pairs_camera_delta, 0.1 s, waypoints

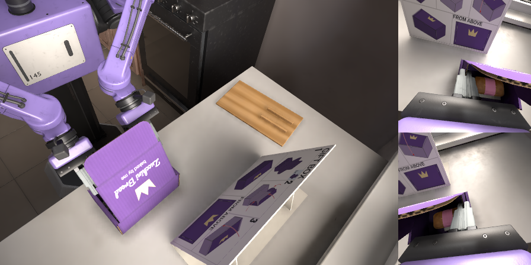R -256 137 683, 43 85 31, -75 53 -40, 3. L -120 33 767, 45 83 33, -69 56 -46, 3. Base. Camera 828, 7 -56 -83

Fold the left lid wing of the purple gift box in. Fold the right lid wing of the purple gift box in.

R: position x=-15 y=+6 z=+32 rotation rx=-11.5 ry=+9.0 rz=-7.4 grip=+2 | L: position x=-15 y=+6 z=+32 rotation rx=-11.7 ry=+8.2 rz=-7.2 grip=+2 | base forward=+0 left=+0 turn_left=+0.0
